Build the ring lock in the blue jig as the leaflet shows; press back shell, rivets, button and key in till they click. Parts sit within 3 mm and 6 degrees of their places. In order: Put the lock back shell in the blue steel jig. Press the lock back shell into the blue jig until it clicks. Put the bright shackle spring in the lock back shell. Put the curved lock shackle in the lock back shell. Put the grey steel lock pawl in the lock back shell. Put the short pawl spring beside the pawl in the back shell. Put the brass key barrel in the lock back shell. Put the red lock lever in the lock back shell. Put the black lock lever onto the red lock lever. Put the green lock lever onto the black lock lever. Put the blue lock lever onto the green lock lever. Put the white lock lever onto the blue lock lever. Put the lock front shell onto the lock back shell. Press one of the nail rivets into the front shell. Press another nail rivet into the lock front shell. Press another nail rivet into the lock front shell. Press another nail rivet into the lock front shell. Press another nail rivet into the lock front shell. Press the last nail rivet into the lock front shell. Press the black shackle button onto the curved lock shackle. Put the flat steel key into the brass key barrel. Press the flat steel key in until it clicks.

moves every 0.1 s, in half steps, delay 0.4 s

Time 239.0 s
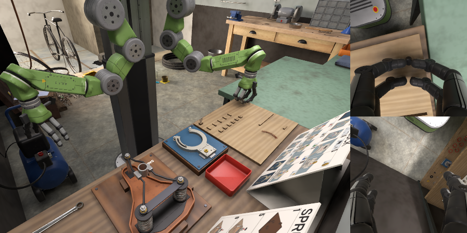C535 R375629396500600500596500471126t518426647i518574647m482574647r482426647e430592444 L596635476500600500589500546006t519511631i518488632m482491631r482509630e528591508

L498496500t500495498i500507497m500504497r500496497
L495484495500502500500t499494497i500509495m500505497r500495497
L487472483500504500500m500505497
L472472459500510500500t500493496i500510494m500506496r500494497
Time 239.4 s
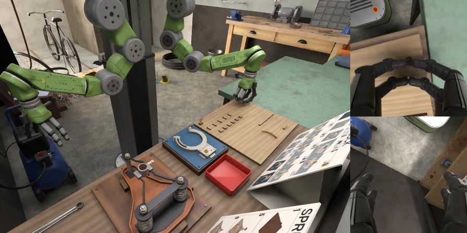C535 R375629396500600500596500471126t518426647i518574647m482574647r482426647e430592444 L596635476500600500589500546006t519512631i518489631m482493630r482507630e528591508

L454478435500514500500
L441484422500518500500
L433488419500522502500
L429490418500524502500
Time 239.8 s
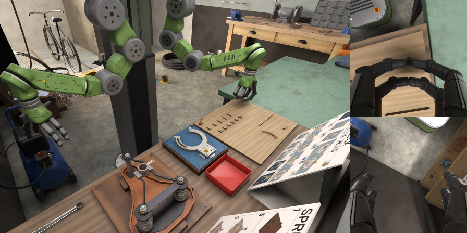C535 R375629396500600500596500471126t518426647i518574647m482574647r482426647e430592444 L594631473500600500590500544006t518512631i518489631m482494629r482506629e528590508

L429490418498524502500e486488481
Re500500500 L429490420498526502500e488484479
L427490419498528502500
L427490421498528500500
